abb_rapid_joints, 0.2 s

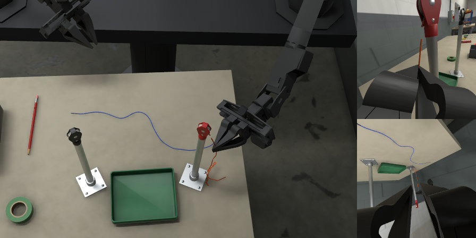R joints 51 -10 138 1 -10 -4, 327 -144 184, 56 68 -48, -79 61 -5, 14. L joints 23 29 94 137 35 10, 617 150 209, 69 -71 -9, -68 -60 -42, 0. Camera 1031 22 1178, -45 4 -89, 1 100 4
T_ROB_R: MoveAbsJ [50.8,-9.9,138.1,1.1,-9.7,-4.4], vmax, fine, tool0;
T_ROB_R: g_MoveTo 13.7;
T_ROB_L: MoveAbsJ [22.8,29.4,93.7,137.2,35.0,9.8], vmax, fine, tool0;
T_ROB_L: g_MoveTo 0.0;

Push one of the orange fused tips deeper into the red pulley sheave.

! wait
